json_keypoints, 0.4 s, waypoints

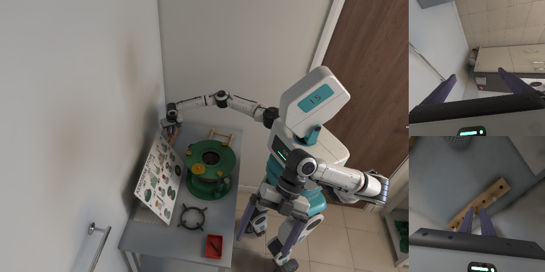R 443 -693 63, -1 -19 -98, 100 -1 0, 20. L 551 342 618, 48 28 -83, -76 60 -24, 128. Base. Camera 878 569 1398, -33 -62 -71, -90 44 4
{"right": {"points": [443.9, -670.1, 180.6, 423.4, -692.9, 62.9, 463.1, -693.3, 62.8]}, "left": {"points": [493.0, 307.5, 717.6, 494.8, 386.1, 600.6, 607.5, 297.0, 636.0]}, "base": [0.0, 0.0, 0.000]}

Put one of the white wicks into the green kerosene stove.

{"right": {"points": [444.0, -670.0, 180.5, 433.3, -693.0, 62.8, 453.3, -693.2, 62.7]}, "base": [-0.1, 0.0, 0.000]}
